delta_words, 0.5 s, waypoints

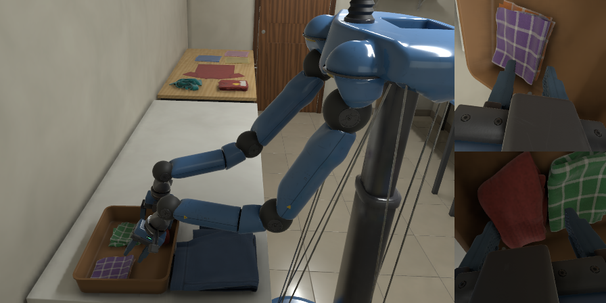R -248 886 1149, -18 98 0, -98 -18 2, 91. L -285 863 953, -55 83 1, 83 55 -1, 40. Base. Camera 950, 1 45 89, 100 -2 0

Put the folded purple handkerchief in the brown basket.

R right 1 up 62 away 6 tipleft 2 open 1 L right 12 up 51 near 3 tipright 5 open 19 B500500500
